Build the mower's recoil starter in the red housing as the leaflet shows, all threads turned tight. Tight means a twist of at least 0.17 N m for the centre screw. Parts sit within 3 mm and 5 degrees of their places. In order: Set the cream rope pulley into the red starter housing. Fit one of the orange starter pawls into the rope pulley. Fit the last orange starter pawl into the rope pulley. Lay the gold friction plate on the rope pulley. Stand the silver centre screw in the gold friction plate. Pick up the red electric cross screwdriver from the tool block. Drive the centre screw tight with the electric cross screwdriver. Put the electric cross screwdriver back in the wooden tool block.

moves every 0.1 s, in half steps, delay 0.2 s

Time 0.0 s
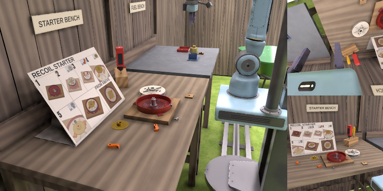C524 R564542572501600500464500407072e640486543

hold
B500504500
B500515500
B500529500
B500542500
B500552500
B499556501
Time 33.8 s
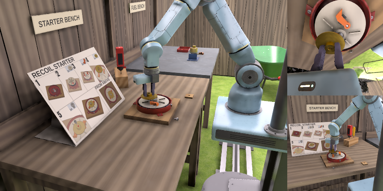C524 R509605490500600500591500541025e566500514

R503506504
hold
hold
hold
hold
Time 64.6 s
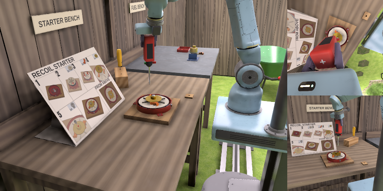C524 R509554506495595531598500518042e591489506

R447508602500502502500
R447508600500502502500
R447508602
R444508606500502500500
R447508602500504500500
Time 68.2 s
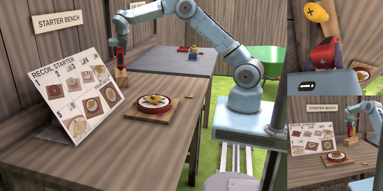C524 R472581578496595530599500512042e552520541

hold
hold
hold
hold
R504496501
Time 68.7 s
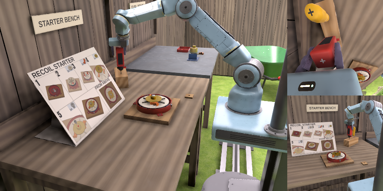C524 R472580579496595531599500512056e552520540

R506486501
R504470501
R502458500
R500448500
R500440500
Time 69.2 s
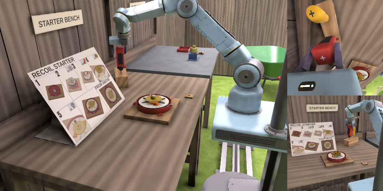C524 R473577579496595531599500512056e553518540

R502438498
R508440497
R522452489
R537468480500500500516
R552488472
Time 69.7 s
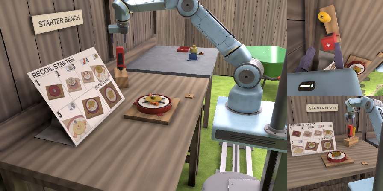C524 R474562578496595531599500512056e553516537

R558504471
R548510474
R532508484
R513506492
hold
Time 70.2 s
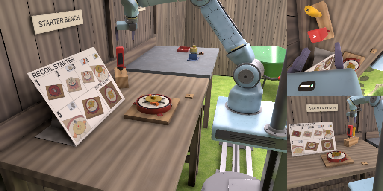C524 R486559572496595531599500512072e566505533

hold
hold
hold
hold
hold
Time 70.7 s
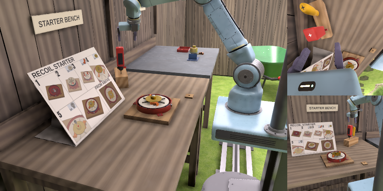C524 R488559570496595531599500512072e568503532

hold
hold
hold
hold
hold
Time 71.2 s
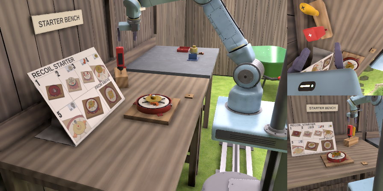C524 R488559571496595531599500512072e568504532

done
